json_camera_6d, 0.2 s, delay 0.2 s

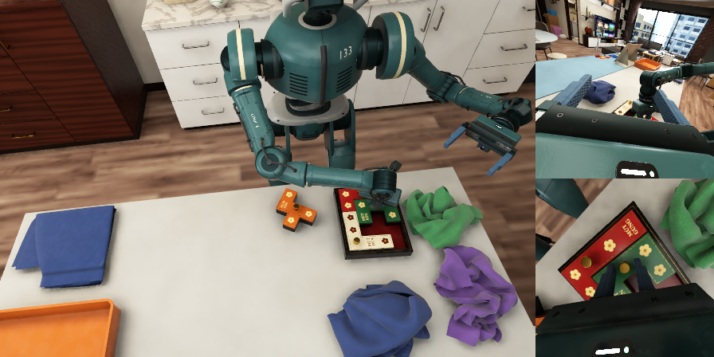R 347 72 1100, 20 29 93, 91 29 -29, 32. L 509 -56 869, -77 58 -27, -63 -60 50, 110. Base. Camera 1785, -6 -58 -81
{"right": {"position": [0.347, 0.072, 1.100], "rotation": [0.353, -0.912, 0.209, 0.914, 0.288, -0.287], "gripper": 0.032}, "left": {"position": [0.509, -0.056, 0.869], "rotation": [-0.129, -0.550, -0.825, -0.626, -0.600, 0.498], "gripper": 0.110}, "base": [0.000, 0.000, 0.000]}

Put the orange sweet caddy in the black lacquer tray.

{"right": {"position": [0.342, 0.054, 1.075], "rotation": [0.353, -0.912, 0.209, 0.914, 0.288, -0.288], "gripper": 0.032}, "left": {"position": [0.509, -0.056, 0.869], "rotation": [-0.129, -0.550, -0.825, -0.626, -0.600, 0.498], "gripper": 0.110}, "base": [0.000, 0.000, 0.000]}
